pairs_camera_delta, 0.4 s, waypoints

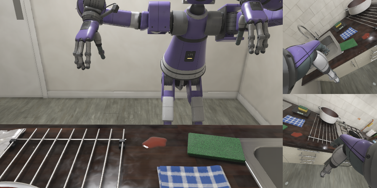R -165 -119 786, 14 91 38, -33 41 -85, 96, tips 15 -12 123, 21 106 124, 4 106 125, -13 107 122. L 341 -159 726, -1 91 42, -1 -42 91, 96, tips 15 12 123, 21 -106 124, 4 -106 125, -13 -107 122. Camera 411, 1 -91 -42

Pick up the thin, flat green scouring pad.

R: position x=+28 y=+57 z=+2 rotation rx=+2.6 ry=+2.5 rz=-4.6 | L: position x=+0 y=+0 z=+0
